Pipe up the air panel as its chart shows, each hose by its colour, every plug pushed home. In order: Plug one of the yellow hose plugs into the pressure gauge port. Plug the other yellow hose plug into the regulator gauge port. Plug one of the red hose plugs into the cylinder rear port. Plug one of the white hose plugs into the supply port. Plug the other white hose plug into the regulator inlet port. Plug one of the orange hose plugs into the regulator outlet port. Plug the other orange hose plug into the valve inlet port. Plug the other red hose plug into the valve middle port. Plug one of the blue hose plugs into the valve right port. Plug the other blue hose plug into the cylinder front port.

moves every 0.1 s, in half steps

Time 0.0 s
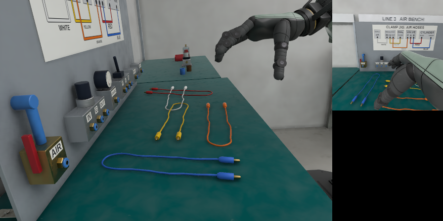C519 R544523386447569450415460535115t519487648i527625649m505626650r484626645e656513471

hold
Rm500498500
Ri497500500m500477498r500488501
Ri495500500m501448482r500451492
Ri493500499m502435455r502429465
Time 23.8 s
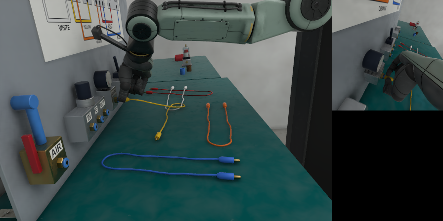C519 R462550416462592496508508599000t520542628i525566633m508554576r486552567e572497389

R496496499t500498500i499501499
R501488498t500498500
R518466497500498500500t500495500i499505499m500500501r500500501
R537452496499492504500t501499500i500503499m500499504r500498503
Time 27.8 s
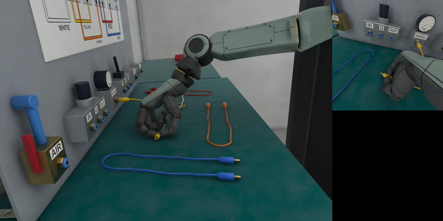C519 R488571392498591459402508521000t523544626i525569628m508551583r487548574e598498386

Rt501513494i502487494m500500496r500501497
Rt501514493i502486493m500500496r500501497
Rt502515493i503485493m500500496r500501497
Rm500501497r500501497
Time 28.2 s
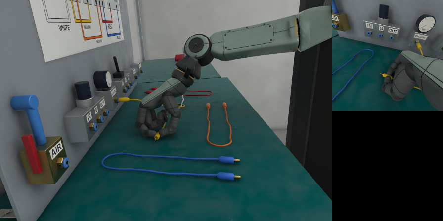C519 R488570392498591459402507521000t523545627i525569629m508551578r487549570e598498386

hold
R501500498
R501480498i503485491m500502499r500502498
R498452499
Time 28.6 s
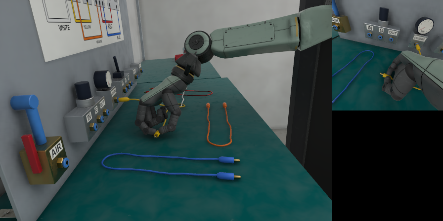C519 R488567392498591459403508521000t523545627i526569630m508553576r487551568e599498386

R492422500500504500500
R486408498501510498500
R480428492501522496500
R472454488501534496500
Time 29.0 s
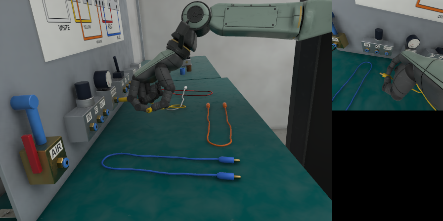C519 R484551391494592460406509534000t523545627i527569630m508554576r487552567e600498386

R469468484499540496500
R469480484499542496500
R471490485499542496500
R474494484499542496500
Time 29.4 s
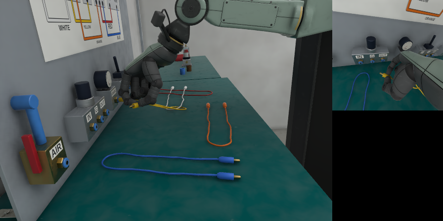C519 R477547388485592463422512562000t523545627i527569630m508554576r487552567e598498388

R480494482499544498500
R485494481499546498500
R491494481499548496500
R498492479497550495500
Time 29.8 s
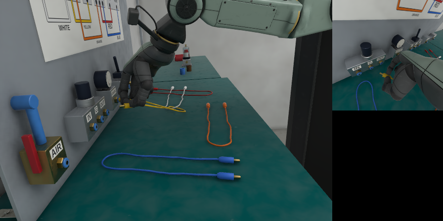C519 R474545384475592470450514585000t523545627i527569630m508554576r487552567e593498389

R507494477497554495500
R514496475495558494500
R512498472493558494500
R490514476495550494500
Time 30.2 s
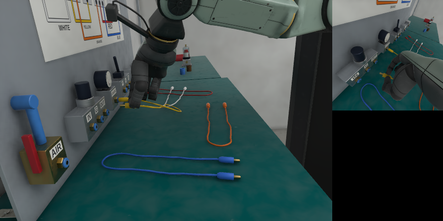C519 R475545379466592480491518598000t523545627i527569630m508554576r487552567e584498387

R467528484497540495500
R459530492497522495500
R463524499
R480514502498500499500
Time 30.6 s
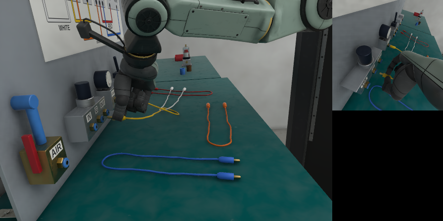C519 R467551378466592484506519598000t523545627i527569630m508554576r487552567e572497383

hold
hold
hold
hold
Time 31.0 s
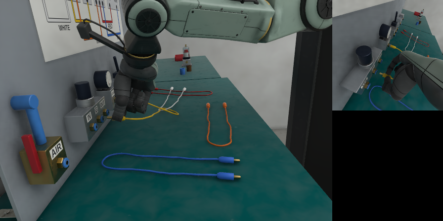C519 R467551378465592483505520598000t523545627i527569630m508554576r487552567e571497383

R498500499
hold
R498500499
hold
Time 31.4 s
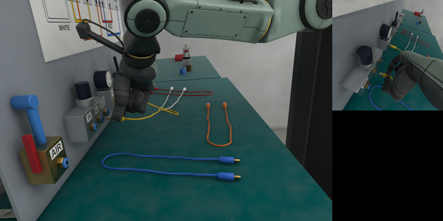C519 R467551378465592483505520598000t523545627i527569630m508554576r487552567e571497383

hold
hold
R496502501
R489504501t503514492i501484489
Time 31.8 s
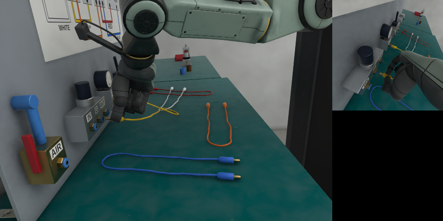C519 R466551378465592483505520598000t523545627i527569630m508554576r487552567e571496383

R487504500
R490502499
R492500500
R494500500
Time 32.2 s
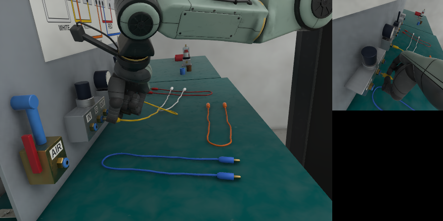C519 R464552378465592483505520598000t524545627i525568629m508554576r487552567e569496382

R493500502t503514493i503485491
R491500502
hold
hold
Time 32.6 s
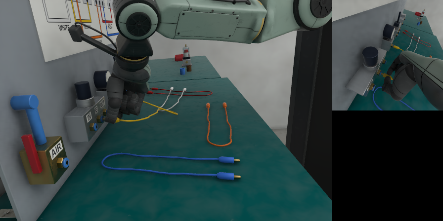C519 R464552378465592483505520598000t523545627i525568629m508554576r487552567e568496382

R494498500500500492500t503516492i503484490
R491496502500498485500t504517491i504484489
R487496502499498489500i504483489
R485498500t503517491i503483488
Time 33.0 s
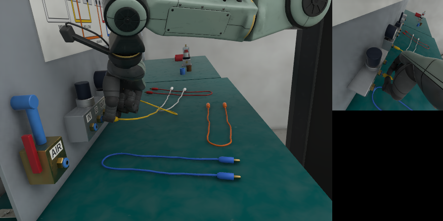C519 R463551378472594483506520598000t523545627i525568630m508554576r487552567e564495381

R484498499501502498500
R481498501500504500500
R477498499
R475498499500502500500
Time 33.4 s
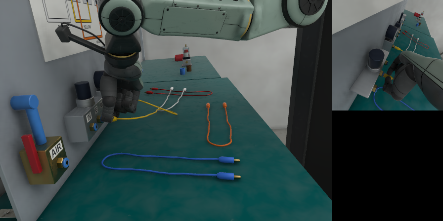C519 R461551378472595483508519598000t522545627i525568630m508554576r487552567e562494381

R477500499t503517490i503483490
R479500500
hold
hold
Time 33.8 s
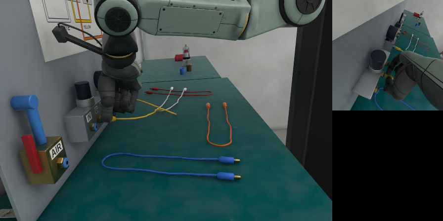C519 R461551378472595484509519598000t519546627i527568630m508554576r487552567e560494380

hold
R490500499t503509496i500491495
R496500499t501500500i500499500
R498500499t500499500i500501500
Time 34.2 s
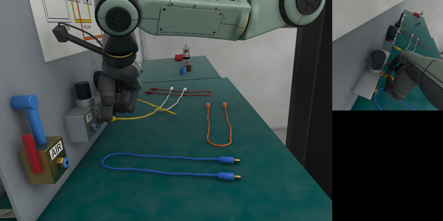C519 R461551378472595484509519598000t519545627i527569630m508554576r487552567e561494381

R496498499t500499500
R496494499t500499500i500501500
R502488501t501498500i500501500
R518468503t500496500i500504500
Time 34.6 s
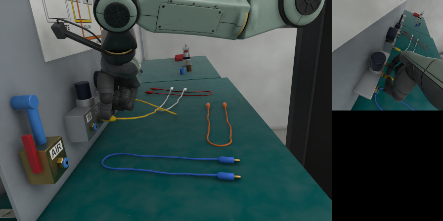C519 R461548378472595484508520598000t519543627i527571630m508554576r487552567e561494381

R534450512499500502500t501499500i500501499m500500501r500500501
R542458548502502515500t501496501i498504500m500499506r500498505
R541476587506504529500t502494501i497505500m500498509r500499506
R534492608505506531500t502493501m500498509r500499506
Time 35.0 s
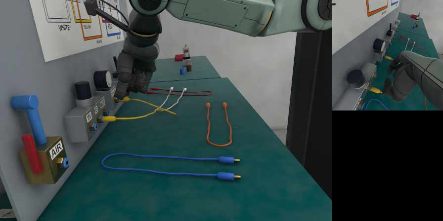C519 R469540391459590486507519598007t521538628i525576630m508552583r487550572e574497385

R526502614506506529500m500500507r500499507
R521506617507506525500t501498501i499501500
R521508617508504523500m500501503r500498505
R522508615507502519500m500500502
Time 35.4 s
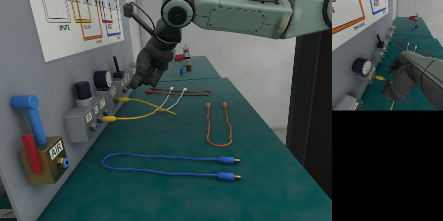C519 R472541417443582490507517598012t522535629i523578630m508553589r487549579e591498389

R522506615507504512500
R521504617506504508500
R519506618507502506500
R519506618
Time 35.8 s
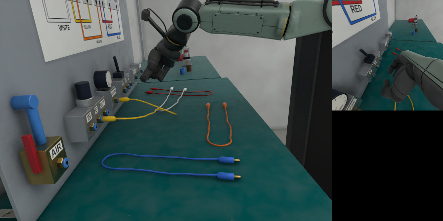C519 R476542443438578493506514599011t522535629i523578630m508552590r487548580e594498387

R519504618506502500500
R519504618
R519506616505502497500
R519504618506500495500
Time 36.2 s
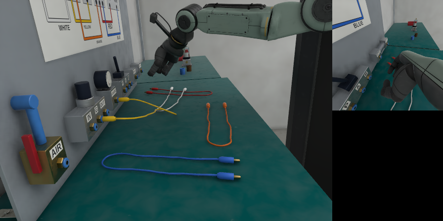C519 R480543469439579494506511599011t522535629i523578630m508552590r487548580e587498390

R519504618506500495500
R519506618506502495500
R517514616506502495500
R517536603
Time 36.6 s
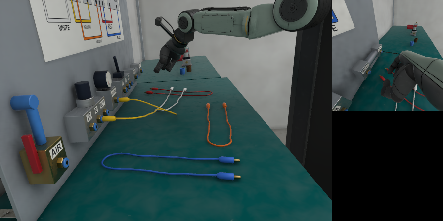C519 R484546495442581496505508599011t522535629i523578630m508552590r487548580e578497401

R515558584504502499500
R508570548
R505566518502502499500
R503540503
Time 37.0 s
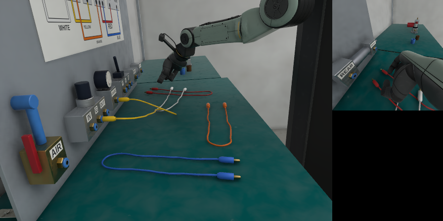C519 R485560504442581497506507600011t522535629i523578630m508552590r487548580e573495409

R502514499
R501502498501500498500
hold
hold
hold
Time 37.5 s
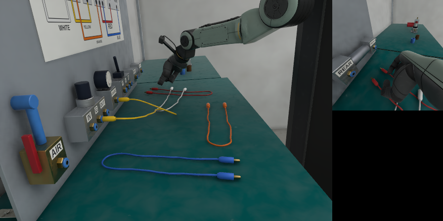C519 R485560504443582498506507600011t522535629i523578630m508552590r487548580e573495409

hold
R502498501
hold
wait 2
R475514494499506489500t500498500i499502500
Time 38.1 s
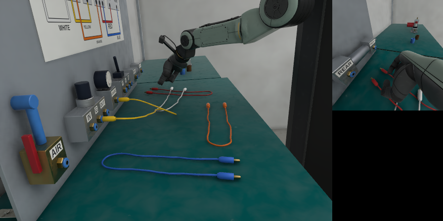C519 R485560504442582498506507600011t522535629i523578630m508552590r487548580e573495409

R450528487497512476500
R443534487497512474500i500501500
R453536490498510479500t500502500i500499500
R473530494500506487500
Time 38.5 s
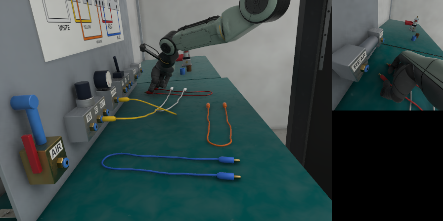C519 R475568502457590500516507599014t522533629i523579630m508552590r487548580e560490415

R490520499t501507498i501494498m500500498r500501498
R499510498t500501500i500498500m499500500r500501500
R501506498t501504498i501496499m500500499r500500499
Rt501509497i502491497m500500496r500500497
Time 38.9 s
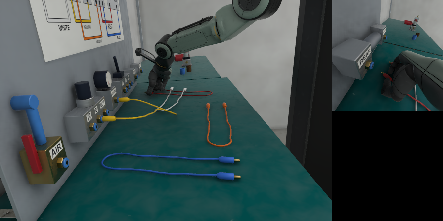C519 R474570502458591501517506598008t522537628i524576629m508552589r487549579e557489417

Rt501512495i502489496
Rt501512495i502488495m500500496r500500496
R501500498t501506498i501494498m500500496r500500497
Rt501506498i501493498m500500496r500500497
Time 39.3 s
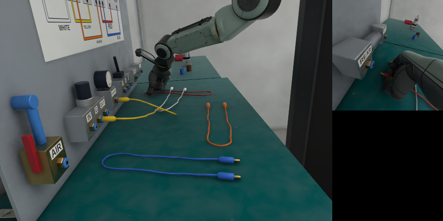C519 R474571501459591501516506598000t523545626i525570627m508553584r487549574e557489417

Rt500502500i500496500m500500496r500501497
Rt500503499i500495499m500500496r500501497
Rt501505498i501494497r500501497
Rt501507497i501493496m500500497r500501497
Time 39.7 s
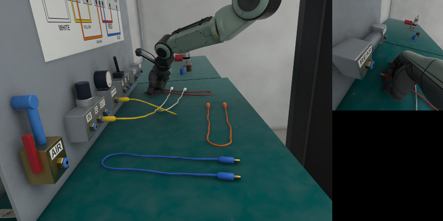C519 R474571501459591501516506598000t522544626i525569628m508553579r487550571e557489417

R502500499t502510495i502490495m500501498r500501497
R511488499t502511494i502489494m500501498r500501498
R525470499499500502500t502511495r500501498
R539452497501500511500t502509497i502490496m500501498
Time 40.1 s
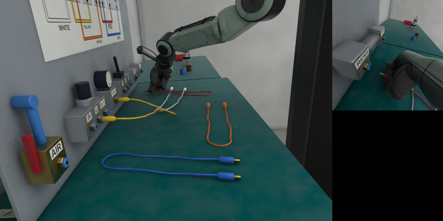C519 R477568501458591501516507598000t523545626i525569629m508554576r487551568e561491415

R549442496504502522500t501506499i501493498r500501499
R549434490504498522500t501508497i501491496
R540424477501490511500t501510495i502490494
R504438472500486494500t502512494i503488493m500500501
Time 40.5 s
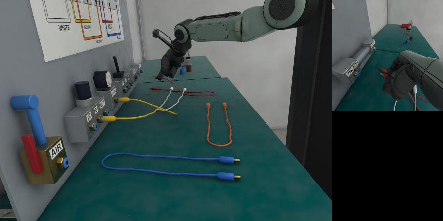C519 R486552498447585501513507599000t522545627i525568630m508554575r486552567e575496404

R452474479498484479500t502513493i503487492
R426500490497488474500t502515492i502485491
R434508497497494476500
R460506501499498483500t503517491i500484490r500500501
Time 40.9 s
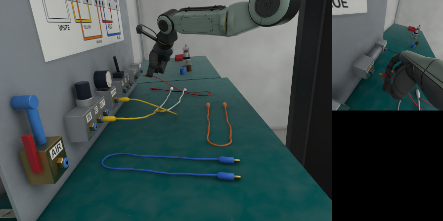C519 R475551495463593496506507600000t522545628i530568630m508554576r486552567e564493410

hold
R501498498
Rt504515492i502485491
Rt503511495i502489494m500500499r500500499
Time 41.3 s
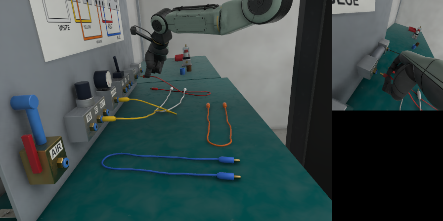C519 R474551495465594496506506600000t522545628i524568630m508554576r486552568e562492412

R498500501t502507497i501493496
hold
R498498499
R494500498m500500501
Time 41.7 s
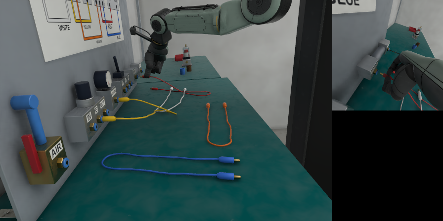C519 R473551495465594496506506600000t522545628i525568630m508554575r486552567e561492412

R487502500
R487502500
R489500501
R494500500
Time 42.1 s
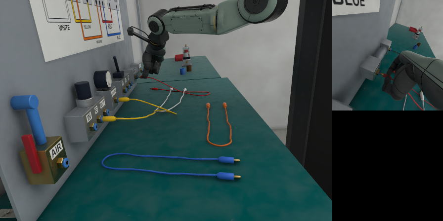C519 R471551495466594496506506600000t523545628i524568630m508554576r486552567e560491413

R492498500t502509496i502491495r500500501
R490500499t502510496i502489494
R489500501t503512494i503488492
Rt503514493i503486491
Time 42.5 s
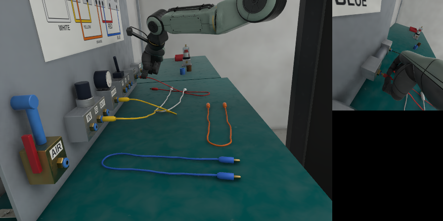C519 R470551495466594496506507600000t522545628i525568630m508554576r486552567e559491413

Rt503516492i503485490
Ri502483489
hold
R494498498499500498500t504518490i503481488
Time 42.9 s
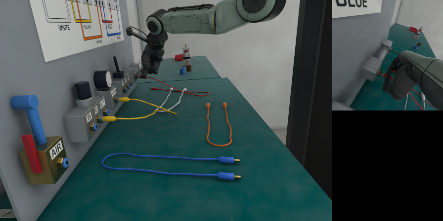C519 R470551495465594496506506600000t522545628i525568630m508554576r486552567e559491413

R492498498498506491500t505519490
R490496497500510487500i504481487
R487496496
R484498499499504498500
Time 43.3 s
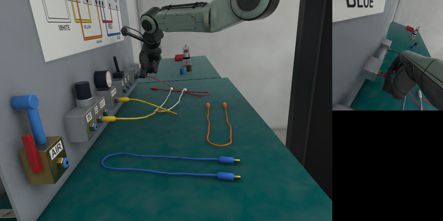C519 R469551495471596497511507599000t522546628i525569630m508554576r486552568e555489414

R480498498
R475498499500502500500
R473498498
R473496498502500501500t505518489i504481488
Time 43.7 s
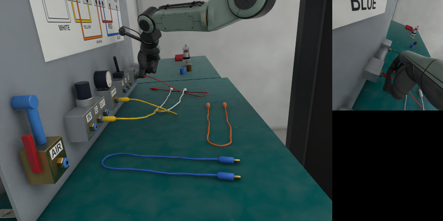C519 R468551495471596497514507599000t521546628i525569631m508554576r486552568e553488415

R478498497
R475498499
hold
hold
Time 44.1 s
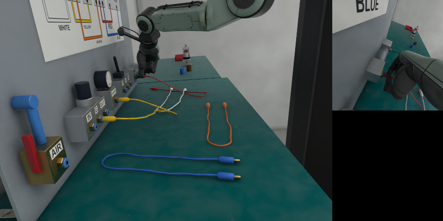C519 R467551495471596498515507599000t519546627i524569631m508554576r486552568e552488416

R485498500t505516491i504483489
R494498500t503507497i502492496
R494498500t500499500i500499500
Ri500501500
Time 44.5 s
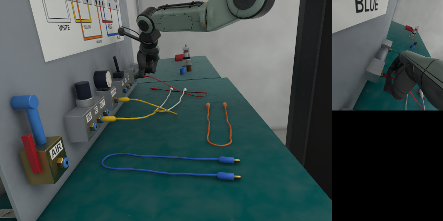C519 R467550495471596498514507599000t519546627i524569631m508554576r486552568e553488415

R492494498t500499500
R499488498t500499500i500501500
R518468497500502500500t500498500i500501499
R539452495501508502500
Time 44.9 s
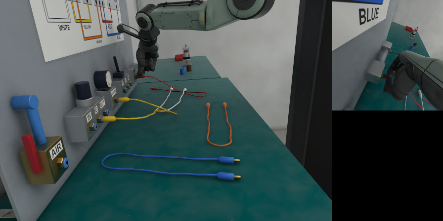C519 R468547495471596498515507599000t519545627i524571631m508554576r486552568e554489414

R559460491504530514500t501495500i499503499m500499504r500498504
R569476487508550528500t502491501i499507500m500499507r500499506
R565494484510558530500t502492501i499506500m500500507r500499506
R557506486511558524500t502495501m500500507r500499506
